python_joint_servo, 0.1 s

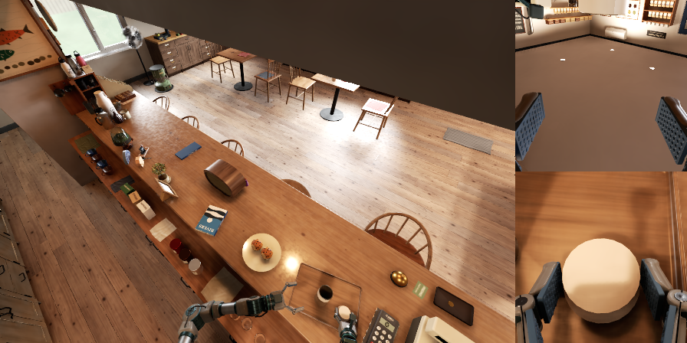R joints 65 22 -59 56 -125 40 4, 781 -147 33, 72 32 -61, 41 -91 1, 68. L joints 51 35 -47 102 -144 23 -157, 653 68 226, 78 -63 0, 63 78 0, 94. Torso joints 451. Base. Camera 363 27 1383, 49 46 -74, 65 -76 -4
right.servo_j([1.127, 0.387, -1.028, 0.986, -2.182, 0.701, 0.076])
right.gripper.move(0.068)
left.servo_j([0.887, 0.617, -0.814, 1.779, -2.519, 0.404, -2.734])
left.gripper.move(0.094)
torso.move(0.451)
base.move(0.000, 0.000, 0.000)

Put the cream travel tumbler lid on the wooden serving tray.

right.servo_j([1.127, 0.386, -1.028, 0.983, -2.182, 0.699, 0.074])
right.gripper.move(0.058)
left.servo_j([0.887, 0.649, -0.810, 1.815, -2.502, 0.411, -2.724])
left.gripper.move(0.095)
